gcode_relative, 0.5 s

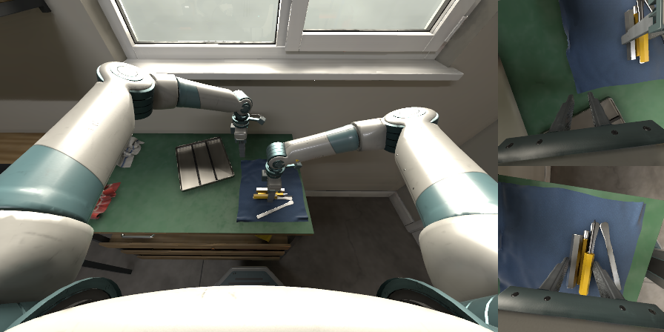R 496 -94 18, 0 0 -100, -100 1 0, 60. L 684 31 92, 0 0 -100, -100 4 0, 34. Base. Head 0 52. Camera 132 -1 690, 61 0 -79, 0 -100 0

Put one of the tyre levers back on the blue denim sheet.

T1 G91 G1 X-5.5 Y-2.2 Z35.6 A-0.4 B0.0 C1.8 S57.6
